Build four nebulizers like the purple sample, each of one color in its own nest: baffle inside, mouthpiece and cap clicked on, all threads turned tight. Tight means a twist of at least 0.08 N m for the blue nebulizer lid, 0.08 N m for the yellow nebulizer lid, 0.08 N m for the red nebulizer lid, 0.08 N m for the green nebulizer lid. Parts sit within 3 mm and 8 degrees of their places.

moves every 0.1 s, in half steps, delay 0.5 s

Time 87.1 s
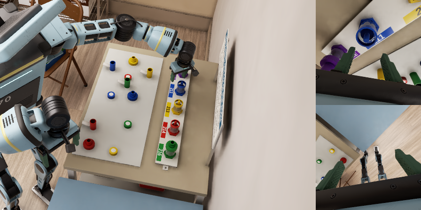C550 R453781425499600500432500427110e384756404 L564863600494599516412503452056e492790605

L407514573494434494500
L407516573494434496500
L411514569494436496500
L419512564494442496500
L434510553496452496500
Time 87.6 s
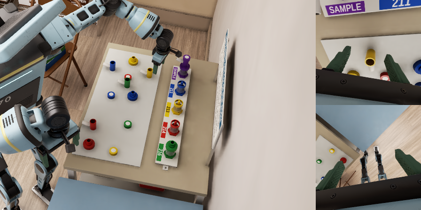C550 R452782426499600500432500427110e385756404 L537866621497600509460507409074e472775627

L453508538498466498500
L477504516498484500500
L494502504
hold
L500500500
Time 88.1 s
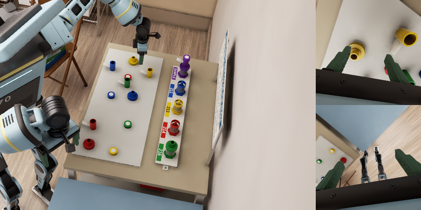C550 R452781426499600500432500427110e384756404 L515869638498600503514503401074e456764635

L500504500
L500526500
L502550502e520532498
L504562500e526538496
L502556500e526534494
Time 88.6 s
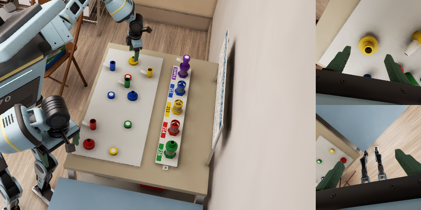C550 R453781426499600500432500427110e384756404 L507870644500600501534501406074e451762636

L500534500
hold
hold
L498498500500500500473
hold
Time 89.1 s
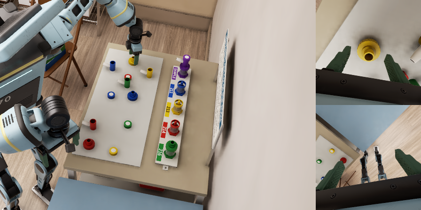C550 R452781426499600500432500427110e384756404 L507877645499600501534501406074e455768636

L500500500
hold
hold
hold
hold
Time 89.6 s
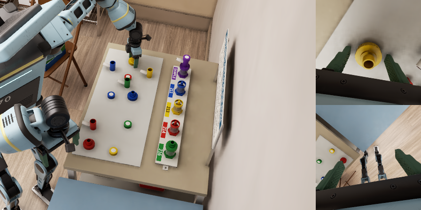C550 R452781426499600500432500427110e384756404 L507883645499600501534501406074e457770635

hold
hold
L500500500500500500494
hold
hold
L506474494500494500500
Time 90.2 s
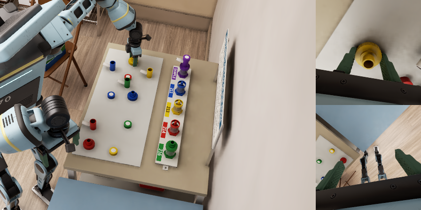C550 R452781426499600500432500427110e384756404 L507883645499600501534501406051e457770635

L513446483500488500500
L531434456498472500500
L549438428498454498500
L563452409498442498500
L571464400496436498500
L573476398494434500500
L571482398494432500500
L571486398494432498500
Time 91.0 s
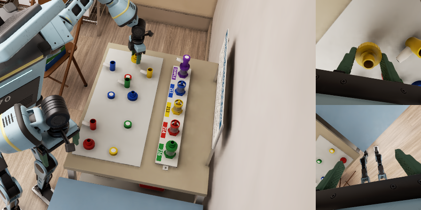C550 R452781426499600500432500427110e384756404 L510874640500600500544500410050e456765635

L572488396494432498500
L574490396494432500500
L574492396494430500500
L573492400494432500500
L573490398494434500500
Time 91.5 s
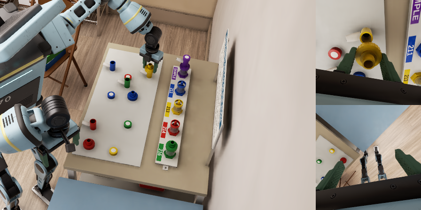C550 R452781426499600500432500427110e384756404 L529865614501600497586497449050e466766629

L571490400494434502500
L567492405492436503500e551554428
L554494422494450500500
L538492445496466500500
L518496475498482500500
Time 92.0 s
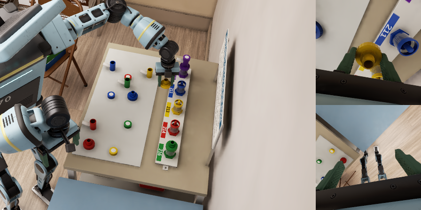C550 R453781426499600500432500427110e384756404 L551862584504600494599497516050e481780619

L506500494
hold
L500500500500500500500
L500502500
L500510500
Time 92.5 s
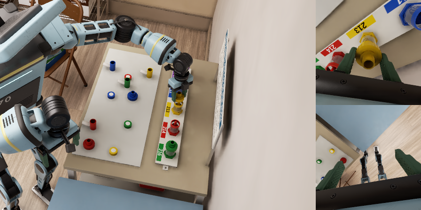C550 R453781425499600500432500427110e385756404 L565861563506599491582500558050e493793603

L500520500
L502522500
L500520500
L500514500
L500508498
L502504496
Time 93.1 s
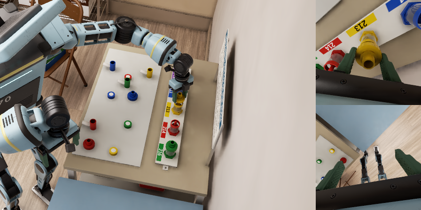C550 R452781426499600500432500427110e384756404 L565862563506599491581500559050e493794601

L504504496
L504504496504500502500
L502504498508500505500
L500506500513500507500
L498508502515500509500
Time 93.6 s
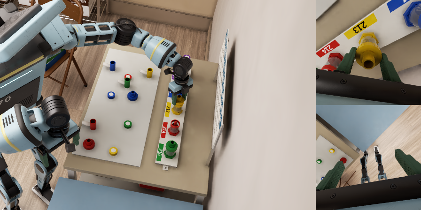C550 R452781426499600500432500427110e384756404 L565866563506599491581500559050e494795600

L498504502511500507500
hold
hold
L498502502500536500500
L498500500500574502500
